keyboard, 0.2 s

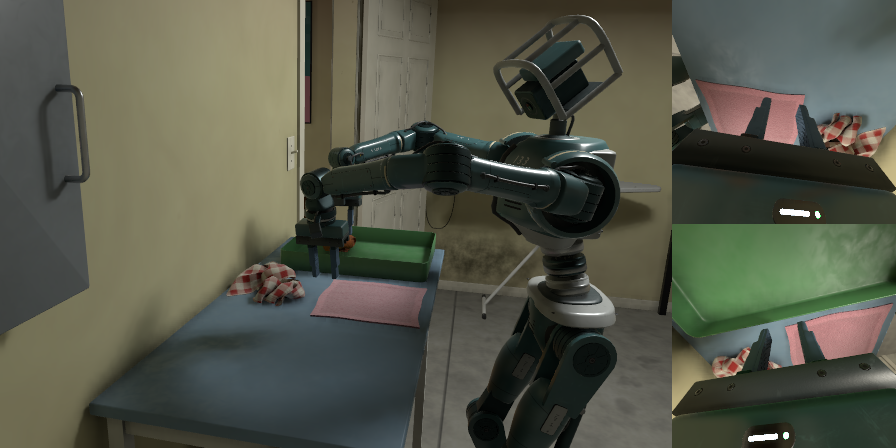R 24 430 1604, 2 99 -12, 98 -4 -22, 37. L -16 429 1235, 9 99 10, -94 5 34, 36. Base. Camera 561, 0 25 97, 100 -2 0

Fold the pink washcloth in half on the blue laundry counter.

R> a3 f17 s41 k1 q1 l1 x1 L> a19 f21 w29 i1 q5 l1
